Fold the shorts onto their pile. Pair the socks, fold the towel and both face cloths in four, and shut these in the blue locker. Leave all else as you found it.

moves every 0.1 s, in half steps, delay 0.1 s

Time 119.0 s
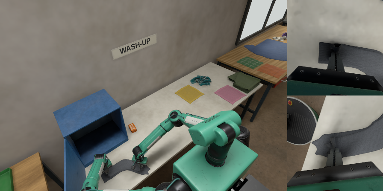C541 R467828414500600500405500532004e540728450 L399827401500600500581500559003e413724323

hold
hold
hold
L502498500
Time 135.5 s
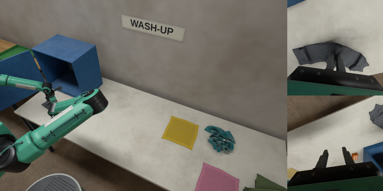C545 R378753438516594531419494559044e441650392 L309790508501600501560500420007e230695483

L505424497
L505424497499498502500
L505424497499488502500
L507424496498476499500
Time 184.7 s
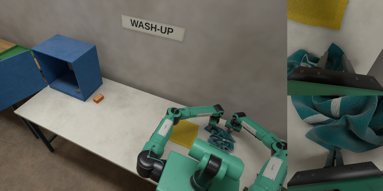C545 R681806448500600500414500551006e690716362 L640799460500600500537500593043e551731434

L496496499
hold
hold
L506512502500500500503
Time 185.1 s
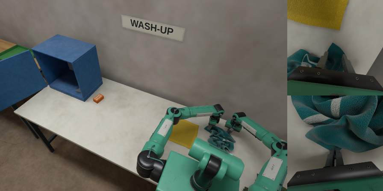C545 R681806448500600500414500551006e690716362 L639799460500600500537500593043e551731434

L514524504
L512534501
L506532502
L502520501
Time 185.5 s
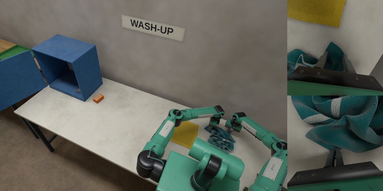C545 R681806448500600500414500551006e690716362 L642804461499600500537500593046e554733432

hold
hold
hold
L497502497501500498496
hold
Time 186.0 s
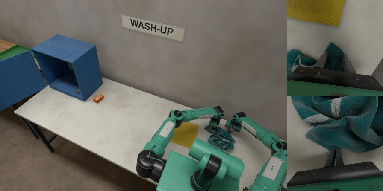C545 R681806448500600500414500551006e690716362 L642805461500600500537500593046e555734431

hold
L498502499
hold
hold
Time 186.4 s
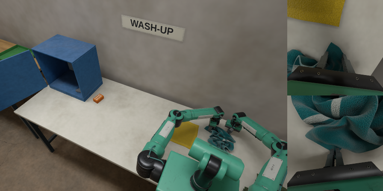C545 R681806448500600500414500551006e690716362 L642805461500600500537500593042e555734432

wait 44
L496502499500498500495
hold
L496502499500500500500
hold
hold
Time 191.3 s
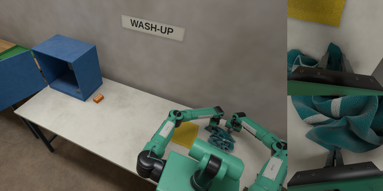C545 R681806448500600500414500551006e690716362 L642805461500600500537500593038e555734432

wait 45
L498502499500500500495
hold
hold
hold
L497502497500500500495
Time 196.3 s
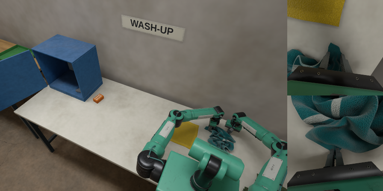C545 R681806448500600500414500551006e690716362 L642805461500600500537500593033e555734431

hold
hold
hold
L496502499500500500495
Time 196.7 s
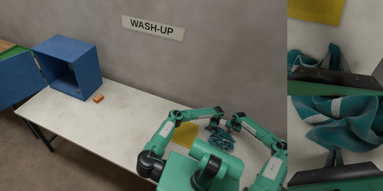C545 R681806448500600500414500551006e690716362 L642805461500600500537500593028e555734432

hold
hold
hold
L496502499499500502495
hold
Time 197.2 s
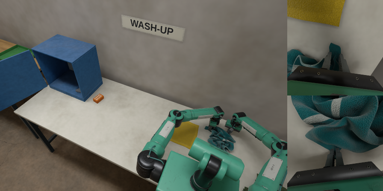C545 R681806448500600500414500551006e690716362 L642805461500600500537500593018e555734432

hold
L496502499500500500495
hold
L496502499500500500495
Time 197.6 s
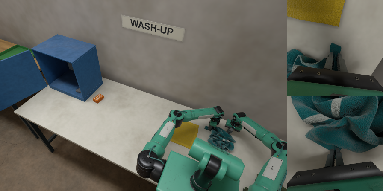C545 R681806448500600500414500551006e690716362 L642805461500600500537500593014e555734431

hold
L497502497500500500497
hold
hold
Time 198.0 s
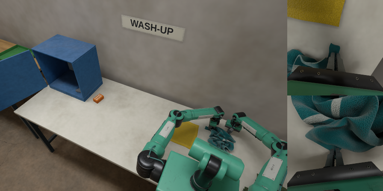C545 R681806448500600500414500551006e690716362 L642805461500600500537500593005e555734431

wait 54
R498472491500504500500 L493472496500506500500
R500440485500510500500e510464486 L489440495500510500500
R499418481500514500500e511450482 L487420494500514500500
R498416479500514500500 L486418492500514500500
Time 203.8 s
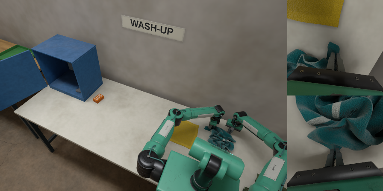C545 R681801447500600500416500554006e692712360 L641800461500600500540500591005e553731433

R496420478500512500500 L484420491500514500500
R498420479500512500500 L486420490500514500500
R496422478500514500500 L487422488498516499500
R498422479498514499500 L487422488498516499500
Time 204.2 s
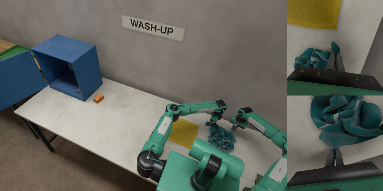C545 R681784443500600501421500561006e695702354 L639784459500600501549500587005e549723436

R496422478498514499500e500458485 L485422488500514500500
R494422478500512500500 L485422488500514500500
R494422476500512500500 L485424486500516500500
R494422476500514500500 L485424486500514500500
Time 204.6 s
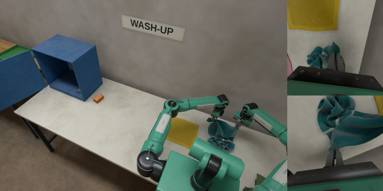C545 R681768439500600500428500569005e696692349 L637768457500600500559500581005e545714438

R494422476498514499500 L485422486500514500500
R494422478498514499500 L483424485500514500500
R492422477500512500500e496464482 L484424483500516500500
R490422475500512500500e495464480 L484422483500514500500
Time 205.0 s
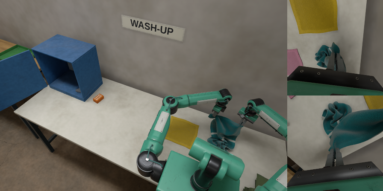C545 R680752434500600500435500576005e697685343 L634752454500600500567500575005e543706438

R493422473500514500500e495466482 L484422481500514500500
R490424475500514500500e494470484 L486424482500514500500
R490424476500514500500e494470486 L486424484499514502500
R490424475498512499500e492470485 L484424481498516501500
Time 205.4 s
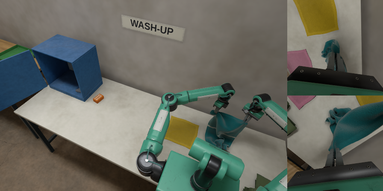C545 R679737429500600501442500582005e697677338 L632736451500600501574499567005e541698437

R492424475500512500500e492470485 L484422481500516500500e495446486
R490424475500514500500e490470485 L482424481500514500500e492438483
R489422472500514500500 L483424479500514500500e491434479
R489422472500514500500 L483424479500514500500e494440478
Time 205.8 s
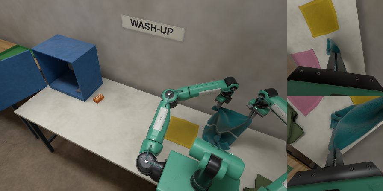C545 R677721424500600500450500587005e696670333 L629721447500600500581500559005e540687435

R490424475500512500500 L484424481500514500500e497436472
R488424474498512499500 L484424481500514500500e499444473
R488424474498514499500 L483424479500514500500e497450474
R488424474500514500500 L481424478500516500500e497450472
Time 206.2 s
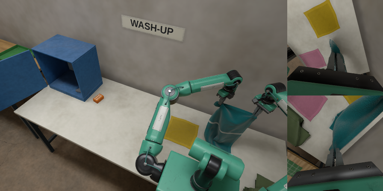C545 R676706419500600500458500591005e693664329 L626705443500600500586500550005e538674429

R489424472500514500500 L483424479500516500500e499448466
R489430472500512500500 L485430479500514500500e499448465
R492454483 L490454485e501468475
R496482493 Le503490490
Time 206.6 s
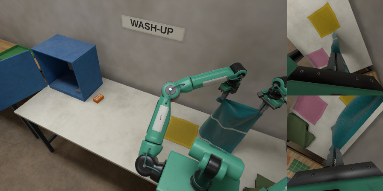C545 R674690414499600500467499594006e690658325 L624690439500600500591500541005e536663423

hold
R498500501
hold
hold
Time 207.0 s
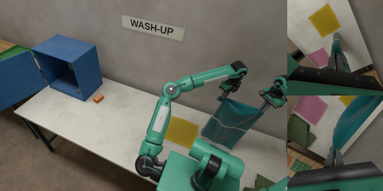C545 R674688413499600500468500595006e690657325 L624688438500600500592500540005e537661422

R497496497501502498500
hold
hold
hold
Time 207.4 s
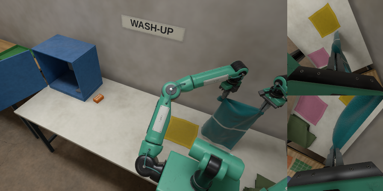C545 R673688413500600501469499595006e690657324 L623688438500600500592500540005e536661422

hold
R497498497
hold
hold
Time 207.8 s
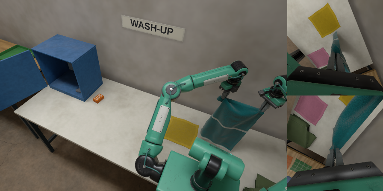C545 R674688413500600500469500595006e690657324 L623688438500600500592500540005e536661422

hold
B500503500
B499509500
B498516500
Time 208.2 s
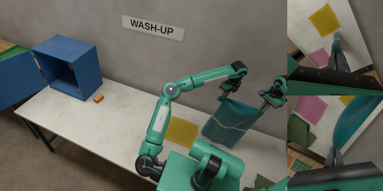C545 R674688413500600501469499595006e690657325 L623688438500600500592500540005e536661422

B498523500
B497530500
B496536500
B496542499
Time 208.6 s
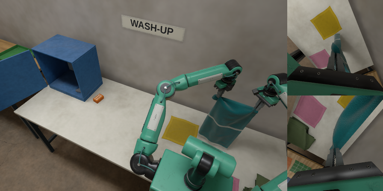C545 R665688416500600501469499595006e681657328 L615688441500600500592500540005e527661425

B496547499
B495553499
L494498500 B494558500
B494562500
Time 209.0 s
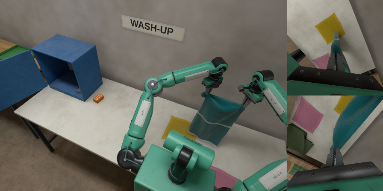C545 R647688422500600501469499595006e663657334 L597688448500600500592500540005e510661431

B494565500
B493569500
B493572500
B493574499
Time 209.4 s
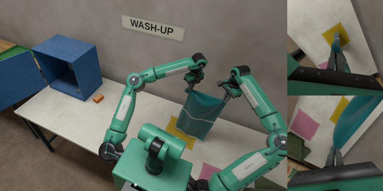C545 R622688432500600501469499595006e638657343 L572688457500600500592500540005e484661441

B493575499
B492576500
B492576500
B492576500
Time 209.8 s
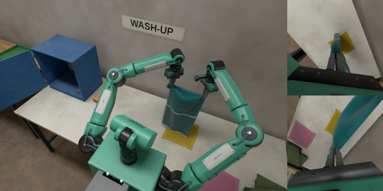C545 R593688442500600501469499595006e609657353 L542688467500600500592500540005e455661451

B493575499
B493573499
B493571500
B493569500
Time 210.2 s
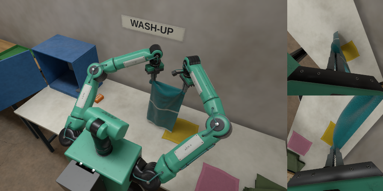C545 R563688452500600501469499595006e579657364 L513688478500600500592500539005e426661462

B494565500
B494561499
B494556500
B495552500
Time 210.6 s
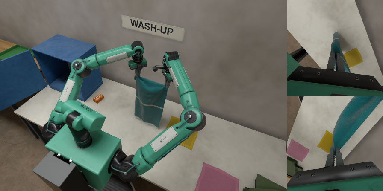C545 R537688462500600500469500595006e553657373 L487688487500600500592500539005e401661471

B496547500
B496541499
B496534500
B497528500
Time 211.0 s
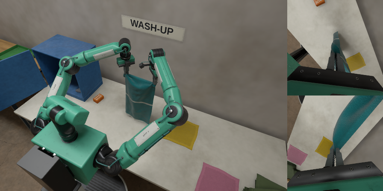C545 R518688469500600500469500595006e535657380 L468688494500600500592500539005e382661478

B498522500
B499515500
B499508500
hold
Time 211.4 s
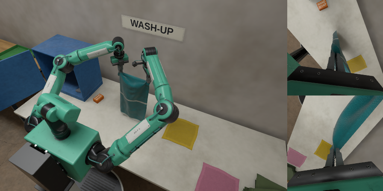C545 R509688472500600500469500595006e526657383 L459688498500600500592500539005e373661481

hold
hold
hold
hold
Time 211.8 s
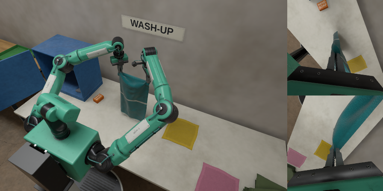C545 R510688472500600501469499595006e525657383 L460688497500600500592500539005e372661482

hold
hold
hold
hold
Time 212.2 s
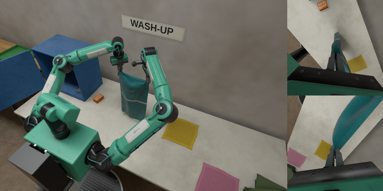C545 R509688472500600500469500595006e525657383 L459688498500600500592500539005e372661482

hold
hold
hold
hold
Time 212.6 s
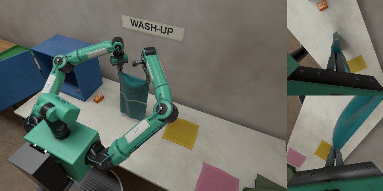C545 R509688472500600501469499595006e525657383 L459688497500600500592500539005e372661482

hold
hold
hold
hold
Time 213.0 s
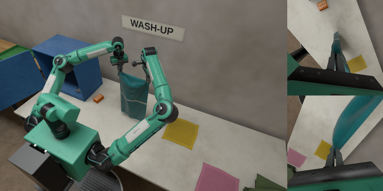C545 R509688472500600501469499595006e525657383 L459688497500600500592500539005e372661482

hold
hold
hold
R502498517500510500500 L497498520500486500500
